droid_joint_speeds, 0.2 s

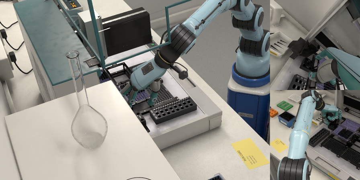R joints -78 33 1 55 -33 70 45, 514 777 85, 11 -13 -98, 81 58 1, 69, tips 24 41 149, 25 122 149, 5 133 148, -10 32 83, -21 32 89. Camera 74 1771 1003, 34 -71 -62, -93 -36 -10

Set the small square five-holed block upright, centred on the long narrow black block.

[0.00, 0.04, 0.08, 0.05, -0.13, -0.13, 0.10, 0.40, 0.000, 0.000, 0.000, 0.000, 0.000, 0.000, 0.000, 0.000, 0.000, -0.001, 0.006, -0.011, -0.002, 0.002, -0.005]
